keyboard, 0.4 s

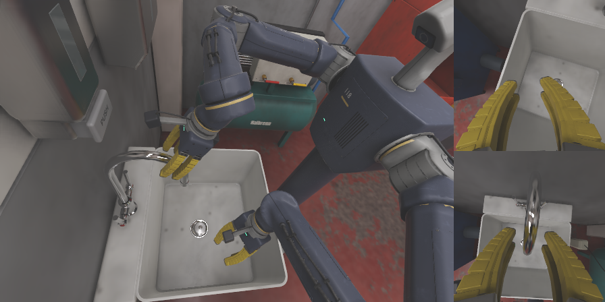R -61 441 274, -43 90 -4, -10 0 100, 53. L 118 661 118, -41 88 -23, -49 0 87, 42. Camera 1623, 15 80 59, 98 -18 0

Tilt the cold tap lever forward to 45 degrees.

R> d6 r9 w55 k2 q1 j1 x15 L> x2
